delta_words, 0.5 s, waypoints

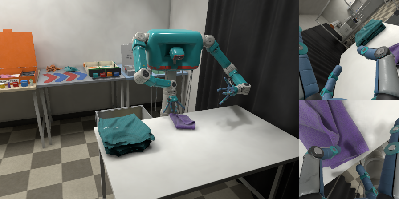R 220 768 1606, 15 94 -31, -34 34 87, 44, tips 0 -29 123, 92 0 112, 0 28 123, -95 0 110. L 521 534 1453, -93 0 -36, -36 1 93, 45, tips 0 29 123, 96 0 108, 0 -29 123, -95 0 110. Base. Camera 1615, 1 39 92, 100 -3 0

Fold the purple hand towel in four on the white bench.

R left 17 up 38 away 7 tipaway 7 cw 7 open 6t500497500i504500496m500503500r499500499 L down 1 near 1 tipaway 0 open 1t500499500i500500500m500500500r497500497 B500500500
